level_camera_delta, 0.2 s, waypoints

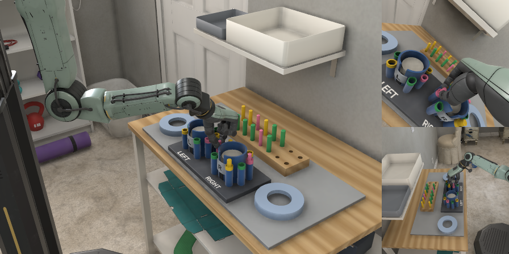R 66 725 1143, 5 100 4, 75 -6 66, 0, tips 19 43 148, 22 68 150, 8 54 75, -14 52 68. Base. Camera 857, -2 51 86, 100 4 0

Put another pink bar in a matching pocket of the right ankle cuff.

R500507500500500500500t502512497i502487495m500500500r500499501 B500500500
